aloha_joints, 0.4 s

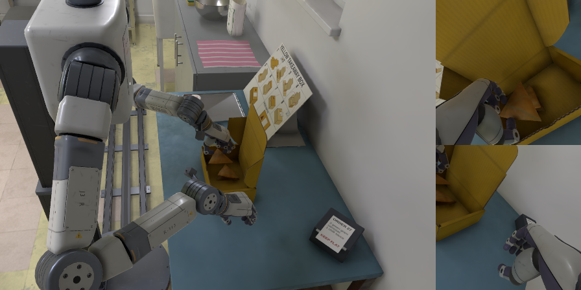R joints -16 49 -18 125 20 -45 25, 405 -240 934, 13 5 -99, 93 33 14, 28, tips 15 25 124, 21 68 125, 4 69 125, -13 69 121, -27 71 109. L joints -3 15 -39 115 -16 -76 44, 407 75 888, 0 1 -100, -100 -2 0, 18, tips 17 -24 107, 17 -69 108, 6 -45 65, -10 -43 57, -22 -41 53. Torso joints 865. Base. Camera 196 -827 1761, 17 73 -67, 99 -15 8
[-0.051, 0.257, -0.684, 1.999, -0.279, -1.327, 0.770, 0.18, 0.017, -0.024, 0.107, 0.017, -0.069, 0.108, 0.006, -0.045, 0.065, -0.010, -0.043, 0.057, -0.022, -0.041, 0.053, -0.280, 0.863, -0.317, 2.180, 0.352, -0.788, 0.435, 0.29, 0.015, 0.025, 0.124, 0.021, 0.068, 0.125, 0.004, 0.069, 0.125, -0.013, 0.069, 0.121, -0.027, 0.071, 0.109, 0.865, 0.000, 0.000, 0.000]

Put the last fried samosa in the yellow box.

[0.016, 0.225, -0.685, 1.764, -0.269, -1.164, 0.809, 0.03, 0.017, -0.029, 0.105, 0.018, -0.063, 0.106, 0.006, -0.045, 0.064, -0.011, -0.043, 0.057, -0.021, -0.042, 0.052, -0.283, 0.864, -0.315, 2.180, 0.353, -0.785, 0.435, 0.29, 0.015, 0.026, 0.124, 0.021, 0.068, 0.125, 0.004, 0.069, 0.125, -0.013, 0.069, 0.121, -0.027, 0.071, 0.109, 0.865, 0.000, 0.000, 0.000]
